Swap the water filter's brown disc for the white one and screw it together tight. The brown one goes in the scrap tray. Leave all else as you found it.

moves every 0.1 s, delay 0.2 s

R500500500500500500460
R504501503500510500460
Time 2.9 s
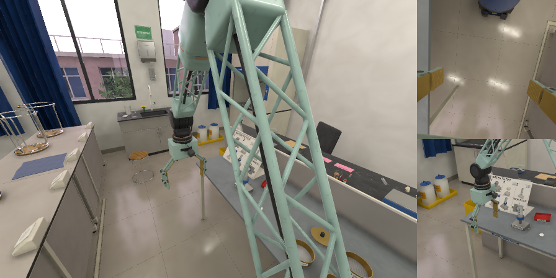C525 R476630405500600500412500453176e512462329

R511502508500524500460
R522504517500535500460
R532506525500540500460
R539508530500542500460
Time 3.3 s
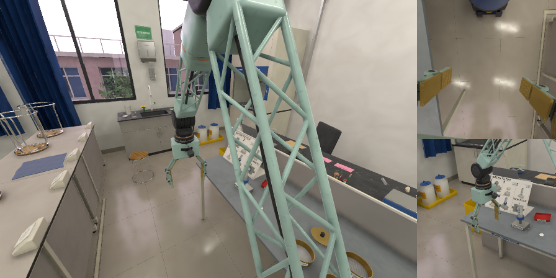C525 R479630407500600500403500474143e513463330

R542508532500542500463
R543508533501542499500
R544508533501542499500
R543509532501541498500
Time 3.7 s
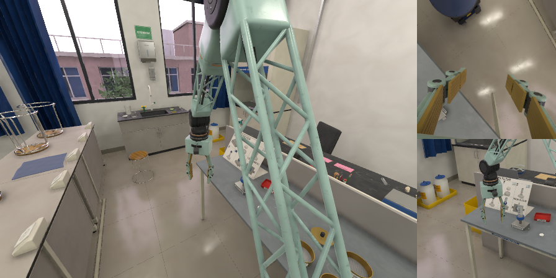C525 R496633420499600499406499535086e520466338

R544508532501541498500
R543508532501541498500
R544508533501541498500
R544508533501541498500
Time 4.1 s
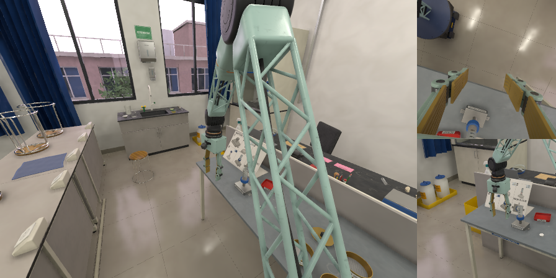C525 R514637433499600499444500583085e528471348

R543509533502541498500
R543509533502540498500
R543508533502540498500
R544509533501539499500
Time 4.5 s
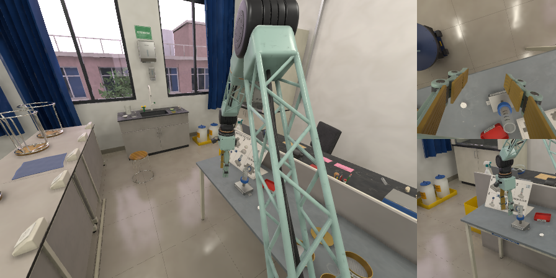C525 R535641449499600499509501600085e540478361

R544508532501539499500
R543509534501539498500
R542509533501539498500
R539508530502539498500
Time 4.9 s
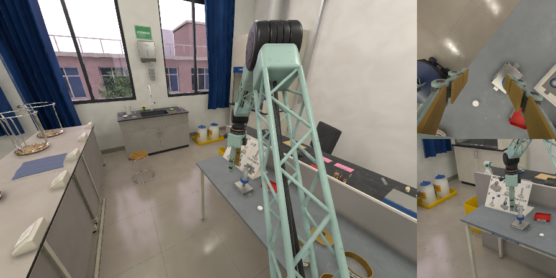C525 R551644460498600498557502582085e547484368

R535507526502538498500
R525504520502536498500
R517503514501535498500
R509502506501525499500
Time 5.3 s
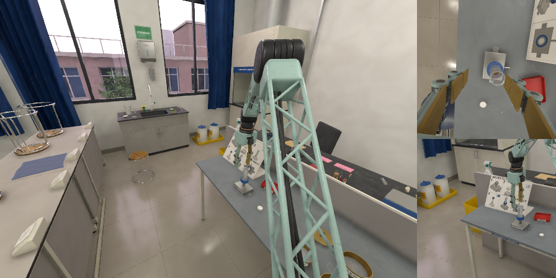C525 R568647473499600499595501532085e558495378

R503501503502512499500
hold
hold
R500501500
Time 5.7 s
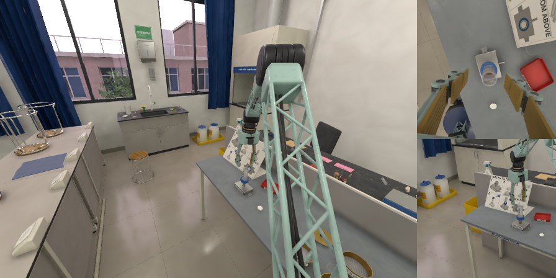C525 R570647475499600500600501509085e559496379

R502507498
R504515496
R506529495500501500500
R505541494
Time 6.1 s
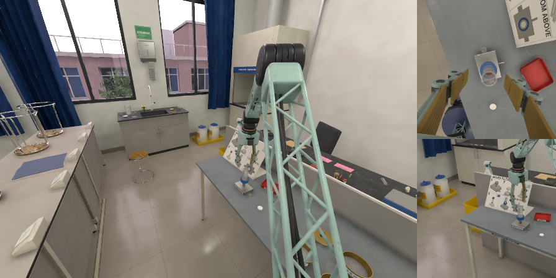C525 R571650474500600500600500509085e559496379

R503548497
R501548499
R500543500
R500536500
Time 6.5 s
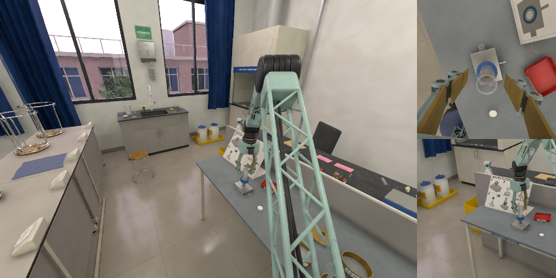C525 R572666473500600500600500508085e561502384

R500524500
R500515500
R500507499
hold
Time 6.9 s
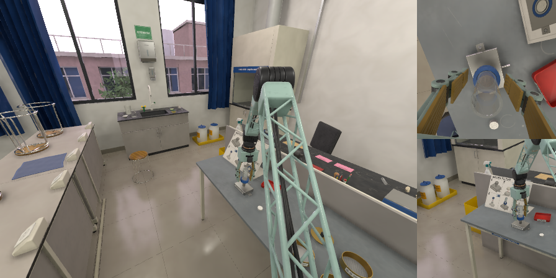C525 R572681473500600500600500508085e562511391

hold
R500500500500500500460
R500500500500500500460
R500500500500500500460
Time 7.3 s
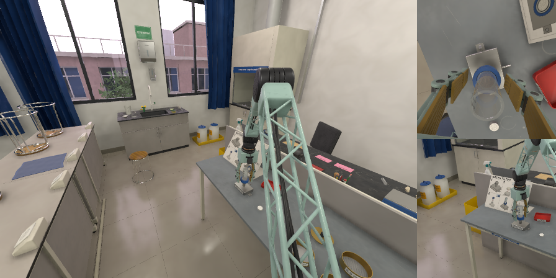C525 R572681473500600500600500508085e562511391

R500499500500500500470
hold
hold
hold
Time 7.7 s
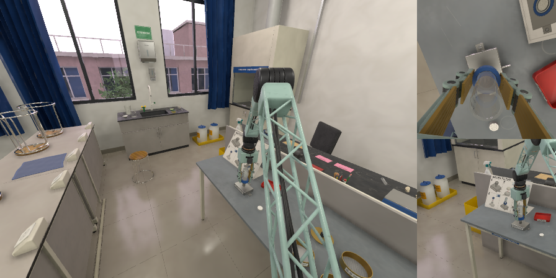C525 R572681472500600500600500508057e562511391

hold
R499500500500483500500
R499500500500466500500
R499500500500458500500
R500500500500458500500
R500500500500458500500
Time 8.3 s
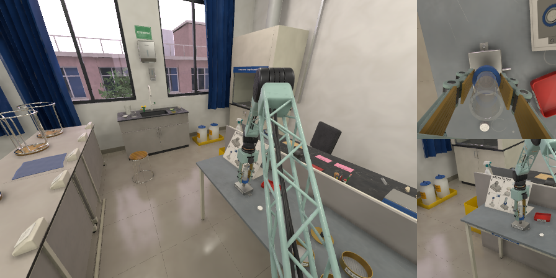C525 R572681473500600500595500532057e562511391

R499500500500458500500
R499500500500458500500
R499500500500458500500
R499500500500458500500
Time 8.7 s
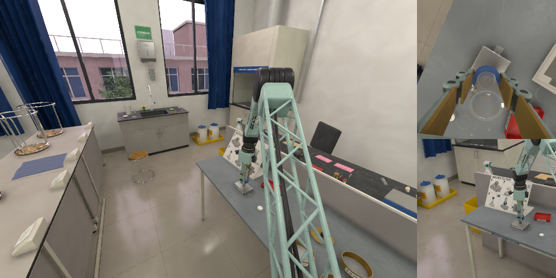C525 R572681472500600500558500581057e562511391

R499500500500458500500
R499500500500459500500
R499500500500459500500
R499500500500458500500
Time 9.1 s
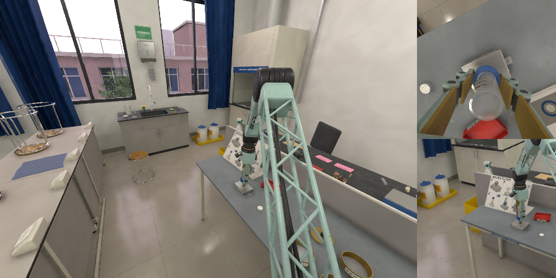C525 R572681472500600500500500600057e562511391

R499500500500458500500
R499500500500458500500
R499500500500459500500
R499500500500459500500
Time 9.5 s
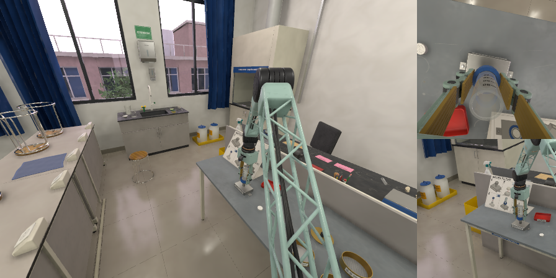C525 R572681472500600500442500582057e562511391

R499500500500458500500
R499500500500458500500
R499500500500458500500
R499500500500458500500
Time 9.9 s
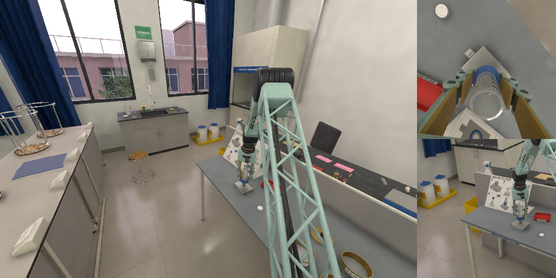C525 R572681472500600500406500533057e562511391

R499500500500458500500
R499500500500459500500
R499500500500459500500
R499500500500458500500
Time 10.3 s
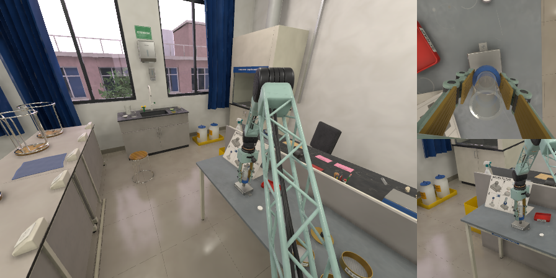C525 R572681472500600500407500464057e562511391

R499500500500458500500
R499500500500458500500
R499500500500458500500
R499500500500458500500
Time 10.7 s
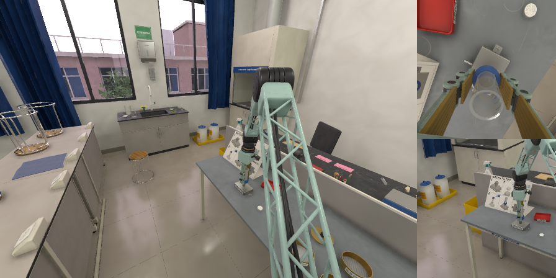C525 R572681472500600500438500421057e562511391

R499500500500459500500
R499500500500458500500
R499500500500458500500
R499500500500458500500
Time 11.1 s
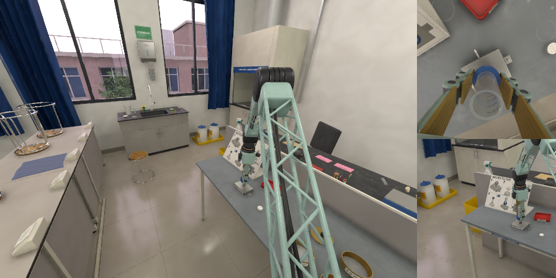C525 R572681472500600500503500400057e562511391

R499500500500459500500
R499500500500459500500
R499500500500458500500
R499500500500458500500
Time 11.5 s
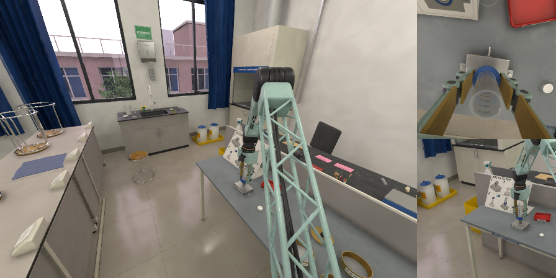C525 R572681472500600500554500416057e562511391

R499500500500463500513
R499500500500479500500
R499500500500493500500
hold
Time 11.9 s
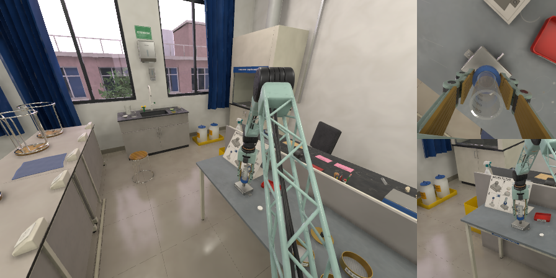C525 R572681472500600500592500461058e562511391

R501500500500506500500
R500500500500521500500
R500500500500535500500
R500500500500541500500
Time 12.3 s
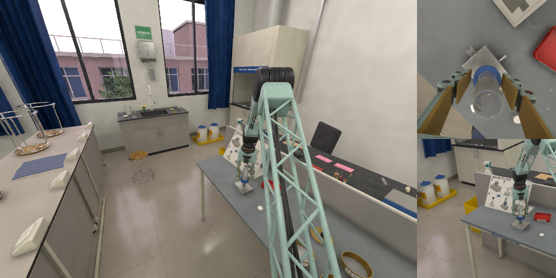C525 R572681472500600500592500460070e562511391

R500500500500542500500
R500500500500542500500
R500500500500542500500
R500500500500542500500
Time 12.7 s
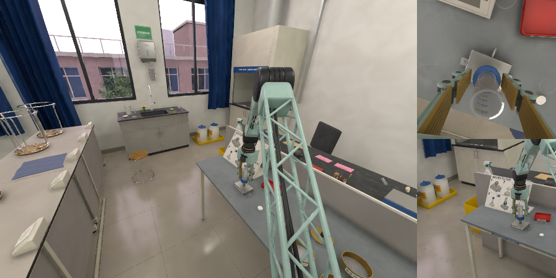C525 R572681473500600500560500420070e562511391

R500500500500542500500
R500500500500542500500
R500501500500541500500
R500501500500541500500
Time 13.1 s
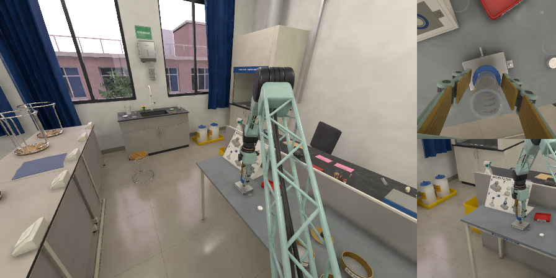C525 R572681473500600500502500400070e562511391

R500500500500542500500
R500499500500542500500
R500500500500542500500
R500500500500541500500
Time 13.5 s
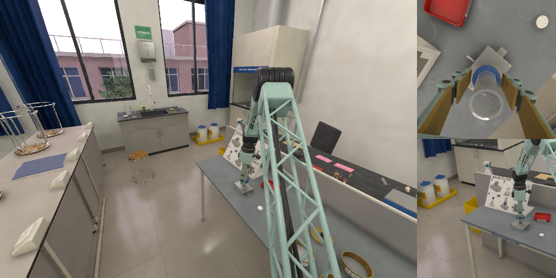C525 R572681473500600500437500422070e561511391

R500500500500541500500
R500500500500542500500
R500500500500542500500
R500500500500542500500
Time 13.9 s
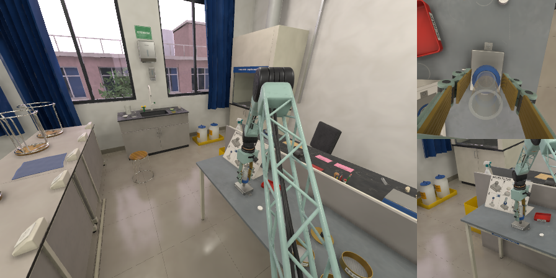C525 R572681473500600500404500473070e561511391

R500500500500542500500
R500500500500541500500
R500500500500541500500
R500500500500542500500
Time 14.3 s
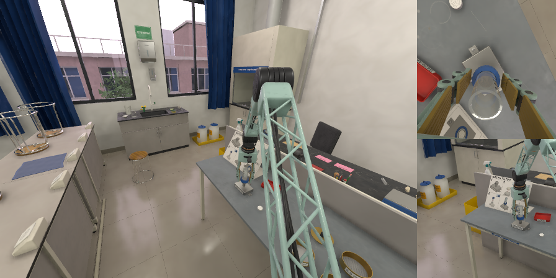C525 R572681472500600500406500534070e561511391

R500500501500542500500
R500500500500542500500
R500500500500541500500
R500500500500541500500
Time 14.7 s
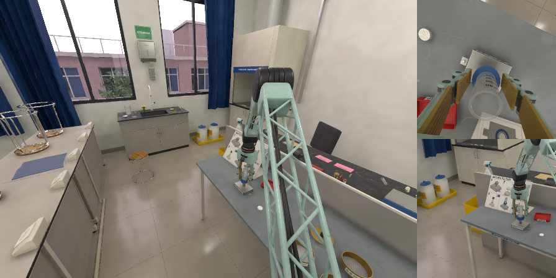C525 R572681473500600500443500582070e561511391

R500500500500542500500
R500500500501542500500
R500500500501542500500
R500500500500541500500
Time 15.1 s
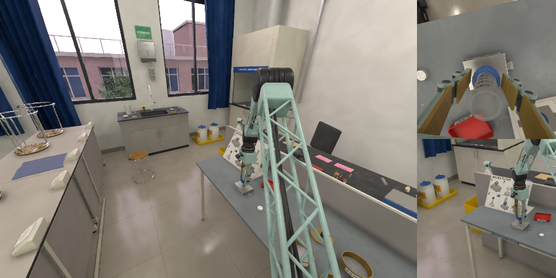C525 R572681473500600500494500600070e562511391

R500500500500541500500
R500500500500542500500
R500500500500542500500
R500500500500541500500
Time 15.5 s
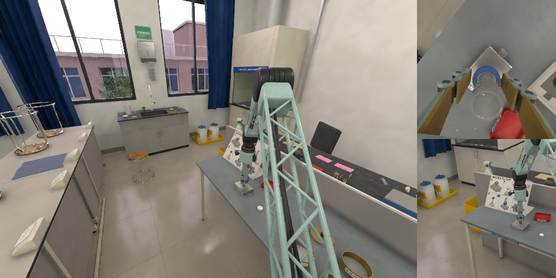C525 R572681473500600500559500581070e561511391

R500500500500541500500
R500500500500542500500
R500500500500534500500
R500500500500518500500
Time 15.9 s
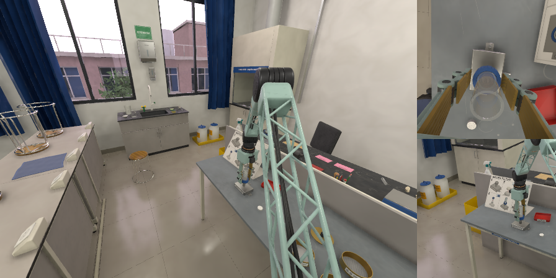C525 R572681472500600500592500539070e562511391

hold
hold
R500501500500499500472
hold
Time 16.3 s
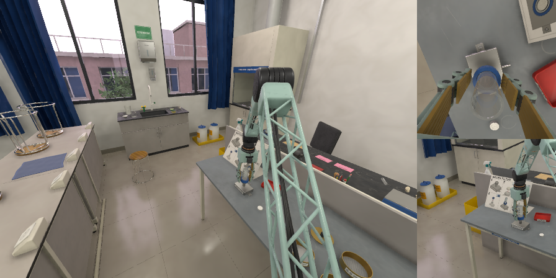C525 R572681473500600500600500508070e562511391

R500500500
hold
hold
hold
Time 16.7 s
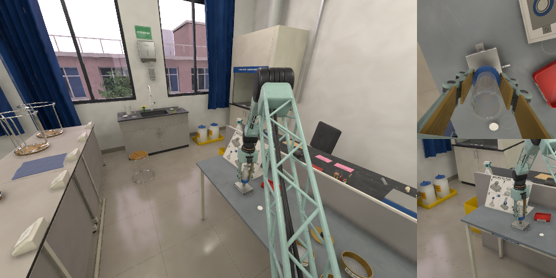C525 R572681473500600500600500508057e562511391

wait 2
R499500500500483500500
R499500500500466500500
R499500500500458500500
R500499500500458500500
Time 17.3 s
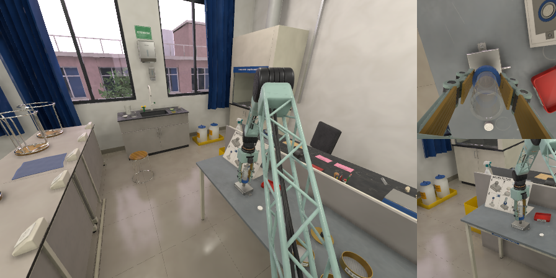C525 R572681473500600500597500524057e562511391

R500499500500458500500
R499499500500458500500
R499499500500458500500
R499499500500458500500
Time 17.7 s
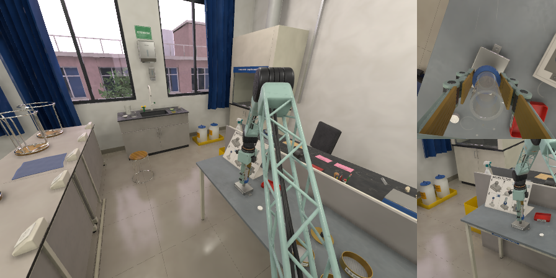C525 R572681472500600500559500581057e562511391

R500500500500458500500
R500500500500458500500
R500500500500458500500
R499499500500458500500
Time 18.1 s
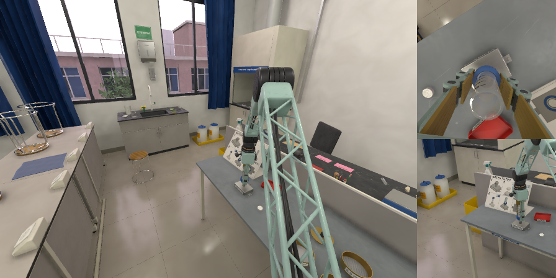C525 R572681472500600500500500600057e562511391

R499499500500458500500
R499499500500459500500
R500499500500459500500
R500499500500458500500
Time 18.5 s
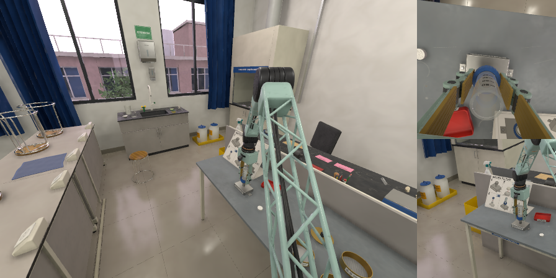C525 R572681472500600500442500582057e562511391

R499500501500458500500
R499500501500458500500
R499500501500458500500
R500499500500459500500
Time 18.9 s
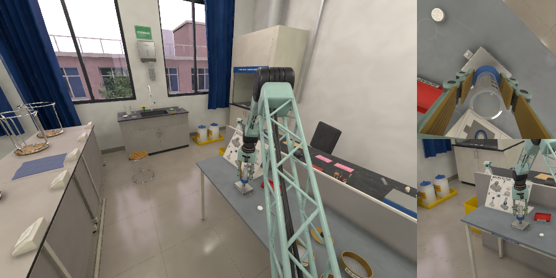C525 R572681472500600500405500533057e562511391

R499499500500459500500
R499499501500458500500
R499499501500458500500
R499499501500458500500
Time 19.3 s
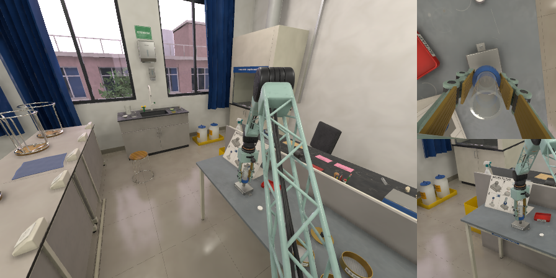C525 R572681472500600500404500472057e562511391

R499499501500458500500
R499499500500458500500
R499500500500458500500
R499499500500459500500
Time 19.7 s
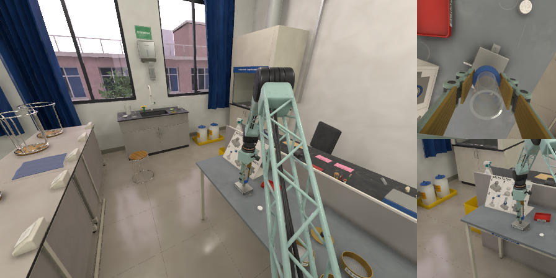C525 R572681472500600500432500426057e562511391

R499499500500459500500
R499499500500458500500
R499499500500458500500
R499499500500458500500
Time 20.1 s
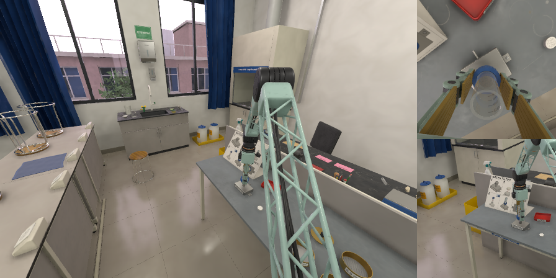C525 R573680472500600500487500401057e562511391

R499499500500458500500
R499499500500458500500
R499499500500459500500
R499499500500459500500
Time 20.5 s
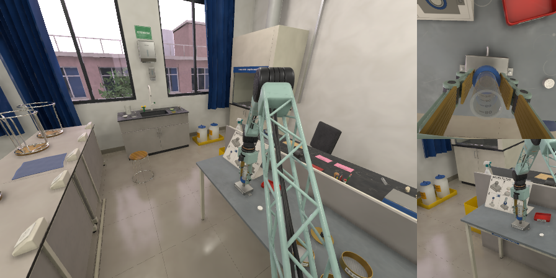C525 R573680472500600500548500412057e562511391

R499499500500458500500
R499499500500463500513
R499499500500479500500
R500500500500493500500
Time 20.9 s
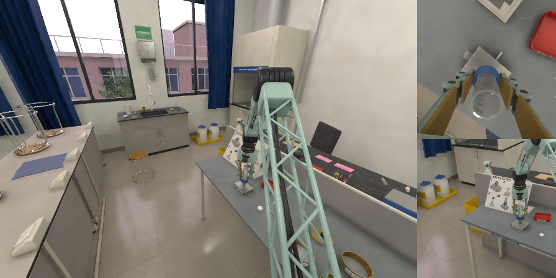C525 R572680473500600500589500455057e561511391

hold
R501501500500506501500
R500499500500521500500
R500500500500535500500
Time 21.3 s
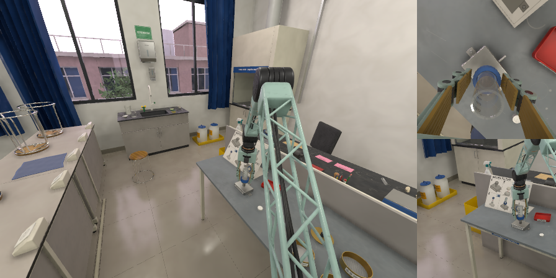C525 R572680473500600500593500464070e562511391

R499500500500541500500
R500500500500542500500
R500500500500542500500
R500500500500542500500
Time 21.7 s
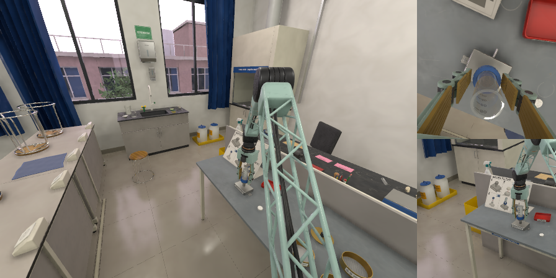C525 R572680472500600500566500425070e561511391

R500500500500542500500
R500500500500541500500
R500500500500541500500
R500500500500542500500
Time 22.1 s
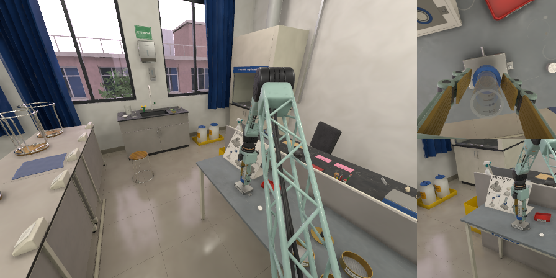C525 R572680473500600500502500400070e562511391

R500500500500542500500
R500500500500542500500
R500500500500542500500
R500500500500541500500
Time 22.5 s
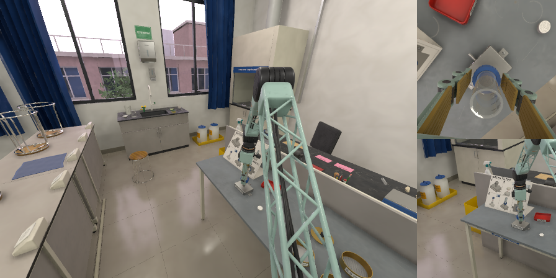C525 R572680473500600500443500418070e562511391

R500500500500541500500
R500500500500542500500
R500500500500542500500
R500500500500541500500
